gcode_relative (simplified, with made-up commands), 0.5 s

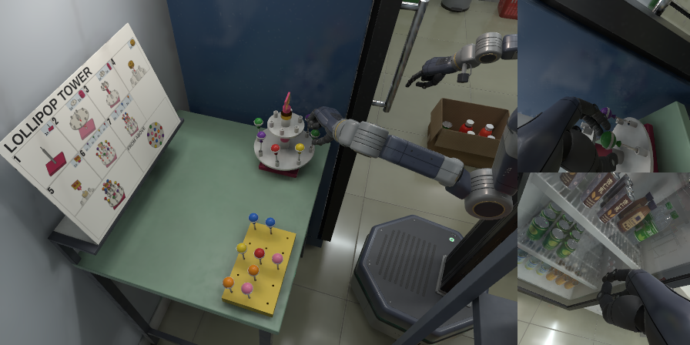R 261 -311 856, -2 -21 -98, 100 -7 0, 0, tips 33 78 95, 29 110 122, 6 40 64, -10 37 59, -22 38 55. L 506 151 931, 54 -2 -84, -49 81 -33, 33, tips 15 -23 124, 24 -71 125, 6 -71 125, -10 -41 63, -22 -39 57. Base. Camera 303 864 1652, 30 -55 -78, -89 -46 -1

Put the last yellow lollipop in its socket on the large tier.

T2 G91 G1 X-3.3 Y7.6 Z22.3 A0.0 B0.0 C0.0 S33.6
T2 M100 (ring) 0.1 1.1 1.7
T2 M100 (little) 0.7 0.1 1.6
